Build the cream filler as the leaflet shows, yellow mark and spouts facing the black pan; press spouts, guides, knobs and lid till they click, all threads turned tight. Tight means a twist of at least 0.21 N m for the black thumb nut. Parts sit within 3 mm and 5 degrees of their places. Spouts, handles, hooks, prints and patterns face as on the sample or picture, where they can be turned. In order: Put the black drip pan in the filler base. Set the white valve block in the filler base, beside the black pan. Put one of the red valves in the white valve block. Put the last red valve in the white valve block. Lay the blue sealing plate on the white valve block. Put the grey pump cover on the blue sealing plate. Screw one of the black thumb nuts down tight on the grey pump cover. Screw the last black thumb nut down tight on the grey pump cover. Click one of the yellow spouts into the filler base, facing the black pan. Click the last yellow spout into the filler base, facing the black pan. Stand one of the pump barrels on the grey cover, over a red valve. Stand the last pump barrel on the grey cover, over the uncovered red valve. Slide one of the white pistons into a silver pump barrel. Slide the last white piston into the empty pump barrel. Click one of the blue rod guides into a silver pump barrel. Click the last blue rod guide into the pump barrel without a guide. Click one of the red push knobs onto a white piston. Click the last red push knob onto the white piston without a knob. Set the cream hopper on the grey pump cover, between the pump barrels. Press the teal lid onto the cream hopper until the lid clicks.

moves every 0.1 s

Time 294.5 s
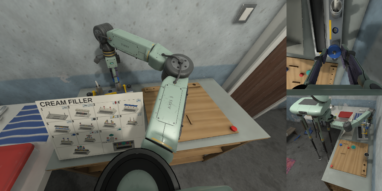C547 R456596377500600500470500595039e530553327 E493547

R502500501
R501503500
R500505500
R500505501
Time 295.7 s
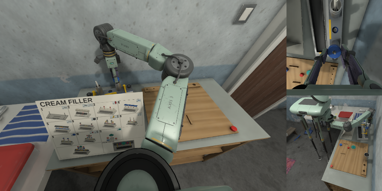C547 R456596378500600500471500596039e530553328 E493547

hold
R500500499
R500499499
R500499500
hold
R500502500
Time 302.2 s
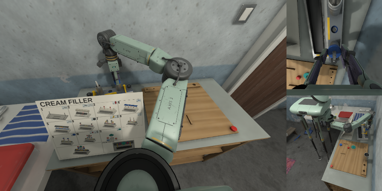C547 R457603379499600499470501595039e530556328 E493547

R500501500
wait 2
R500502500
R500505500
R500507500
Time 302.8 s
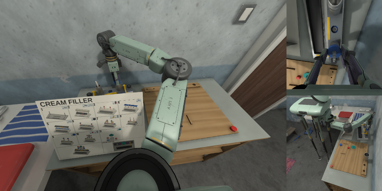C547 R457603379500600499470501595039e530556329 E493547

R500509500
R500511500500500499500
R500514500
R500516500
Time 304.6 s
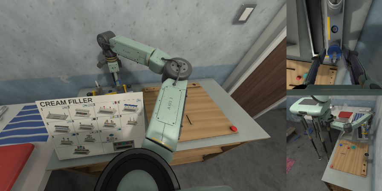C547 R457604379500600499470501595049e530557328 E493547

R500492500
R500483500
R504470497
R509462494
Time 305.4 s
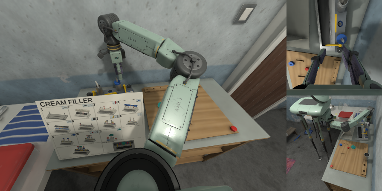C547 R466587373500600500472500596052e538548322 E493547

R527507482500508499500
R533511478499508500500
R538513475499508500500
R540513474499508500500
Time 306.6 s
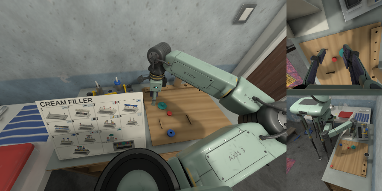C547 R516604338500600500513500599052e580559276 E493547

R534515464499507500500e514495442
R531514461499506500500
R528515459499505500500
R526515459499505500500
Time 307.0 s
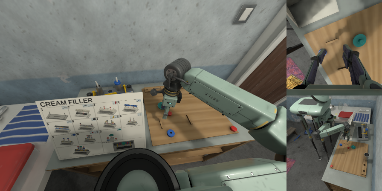C547 R530611320500600500523500597052e586561250 E493547

R519513465500506500500
R514513470500505499500
R510518478499503499500
R507523485
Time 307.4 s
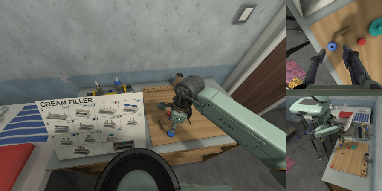C547 R536616308500600500529500596052e586567232 E493547

R504520493
R501513498
R500506500
hold
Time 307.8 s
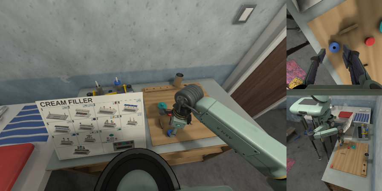C547 R538624305500600499530500595052e585571229 E493547

hold
R500506500
R500513500
R500518500
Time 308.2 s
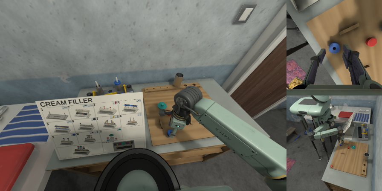C547 R538627305500600499530501595052e586572229 E493547

R499520500
R500517500
R500510500
R500504500
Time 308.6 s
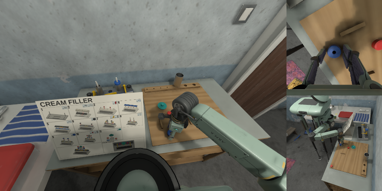C547 R538633305500600499530501595052e586575229 E493547

hold
hold
R500500500500500500460
R500500500500500500460
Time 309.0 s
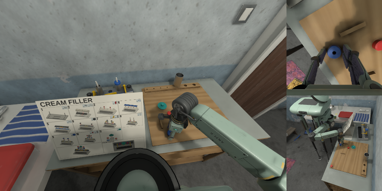C547 R538634305500600499530500595049e586576229 E493547

R500500500500500500460
R500500500500500500460
R500500500500500500490
R500500500500500500490
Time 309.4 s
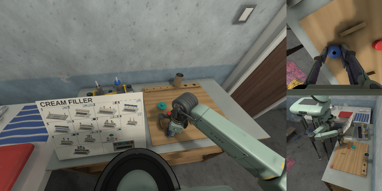C547 R538634305500600499530500595040e586576229 E493547

R500500500500500500490
hold
hold
hold
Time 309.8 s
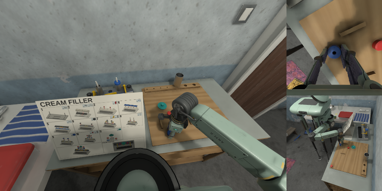C547 R538634305500600499530500595039e586576229 E493547

R500492500
R499483503
R496475513500499500500
R491470524500498500500
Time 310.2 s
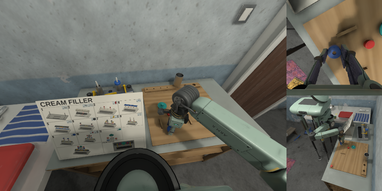C547 R536625309500600500529500596039e586572233 E493547

R486474535500496500500
R482479543500495500500
R477482546500495501500
R473482544501495501500
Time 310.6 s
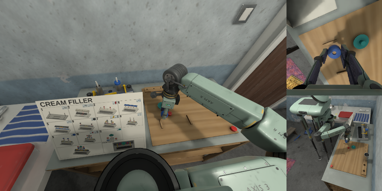C547 R529617325500600499523501597039e586564256 E493547

R470483540501494500500
R466483537501494500500
R462482534501495500500
R459482531501495500500
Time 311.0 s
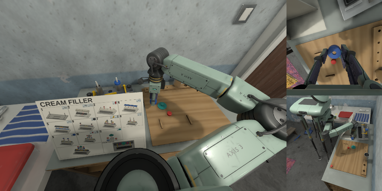C547 R512608343500600499514501599039e579558280 E493547

R457483526501492500500
R453483523501490500500
R452484518500490500500
R450484515500490501500
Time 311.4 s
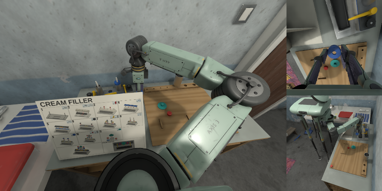C547 R492601353501600499500501600039e566552299 E493547

R450484514501491501500
R449484513501493501500
R449485512500494500500
R449485512500493500500
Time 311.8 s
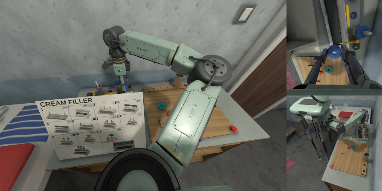C547 R472595358500600499490501600039e549548314 E493547

R450484513501493500500
R449484513501494501500
R450485512501494501500
R451486512501494500500
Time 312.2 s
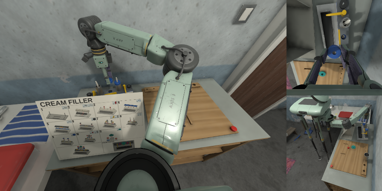C547 R447587364500600499479501598039e529544324 E493547

R455486511501494500500
R462488510500495501500
R472492508500495501500
R480496505501496500500
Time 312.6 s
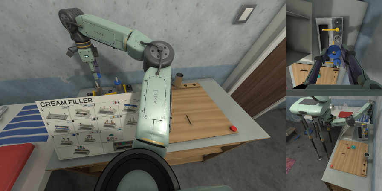C547 R432582368500600499471501596039e512543329 E493547

R483505504501498500500
R484513504
R490516503
R497513501
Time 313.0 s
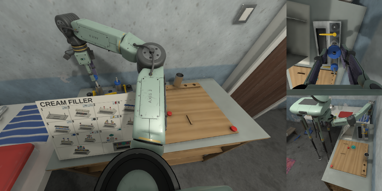C547 R427587369500600500470501595039e506545330 E493547

R501507500
R501502500
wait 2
R500500500
R500501500
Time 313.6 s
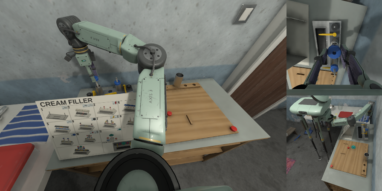C547 R427589369500600500470500596039e507546331 E493547

R500502501
R500503501
R500503500
R500504500
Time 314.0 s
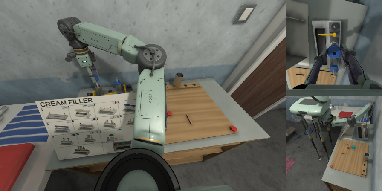C547 R427590369500600500470500596039e507546331 E493547

R500505500
R500506500
R500505500
R500505500
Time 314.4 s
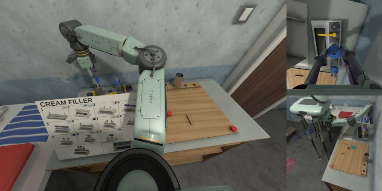C547 R427592369500600500470500596039e507547331 E493547

R500505500
R500506500
R500505500
R500505500
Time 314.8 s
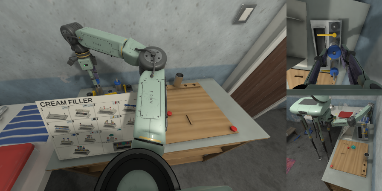C547 R427595369500600500470500596039e507548332 E493547

R500505500
R500506500
R500506500
R500505500
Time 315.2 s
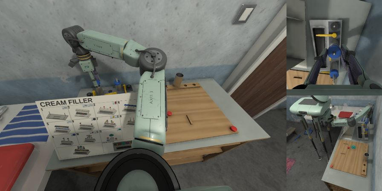C547 R427597370500600500470500596039e508549332 E493547

R500505500
R500505500
R500505500
R500505500
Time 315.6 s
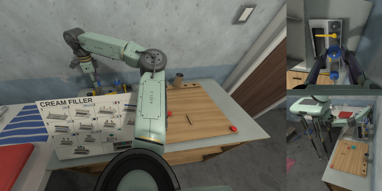C547 R427599370500600500470500596039e508550332 E493547

R500505500499499502500
R502504501498499507500
R503503501498500508500
R502503501
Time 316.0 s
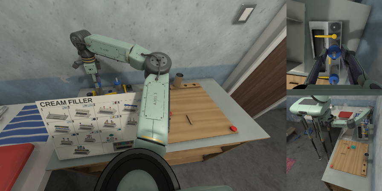C547 R428601370492600498470500595039e513553332 E493547

R500503500
R499503499500500500500
R499501499
R498501500
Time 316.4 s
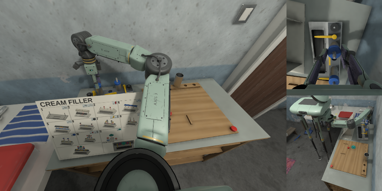C547 R427602370492600497470500595039e513554333 E493547

R498501500500500498500
R499502500501500495500
R499503500502500495500
R499503500502500496500
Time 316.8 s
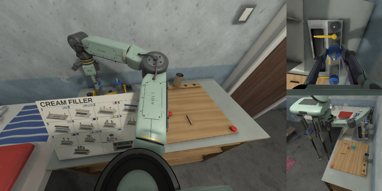C547 R427603370498600499470500595039e510553333 E493547

R500502500501500497500
R500501500
hold
hold
R500503500
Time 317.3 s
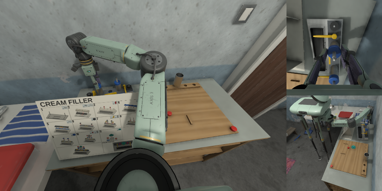C547 R427603370500600500470500595039e509552333 E493547

R500506500
R500508500
R500511500
R500514500
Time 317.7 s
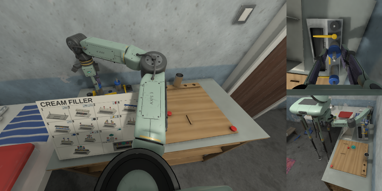C547 R427604370500600500470500595039e509553333 E493547

R500515500
R500516500
hold
hold
hold
